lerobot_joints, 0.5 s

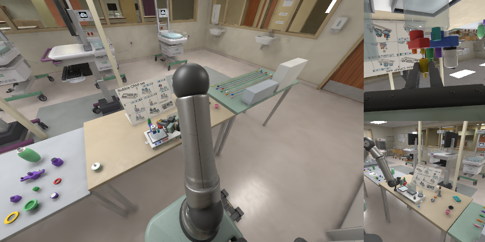R joints 16 29 -14 134 117 73 20, 540 -67 167, 83 49 -25, -50 86 0, 17. Torso joints 490. Base. Camera 2 107 705, 61 -38 -69, -52 -85 0
{"j1.pos": 16.4, "j2.pos": 29.4, "j3.pos": -14.2, "j4.pos": 133.8, "j5.pos": 116.5, "j6.pos": 72.8, "j7.pos": 19.6, "grip.pos": 15, "t1.pos": 489.8, "forward.pos": 0.0, "left.pos": 0.0, "turn_left.pos": 0.0}

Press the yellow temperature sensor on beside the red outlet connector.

{"j1.pos": 16.6, "j2.pos": 31.5, "j3.pos": -13.8, "j4.pos": 133.8, "j5.pos": 117.7, "j6.pos": 74.1, "j7.pos": 17.3, "grip.pos": 0, "t1.pos": 489.8, "forward.pos": 0.0, "left.pos": -0.1, "turn_left.pos": 0.0}
